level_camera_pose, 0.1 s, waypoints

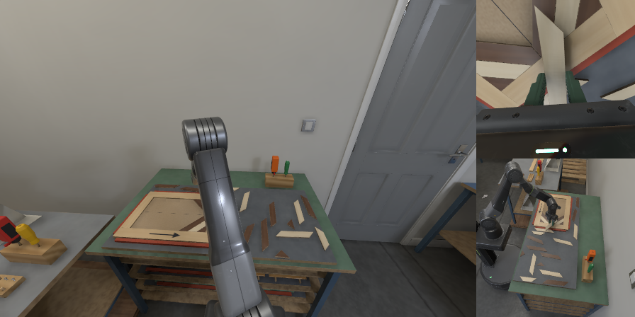R -116 642 628, 1 100 -1, 61 0 79, 30. Base. Camera 1517, 0 47 88, 100 0 0
R471660407501600499561500579030 B500500500

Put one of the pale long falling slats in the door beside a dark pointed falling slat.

R455660414500600500562500578000 B500501500
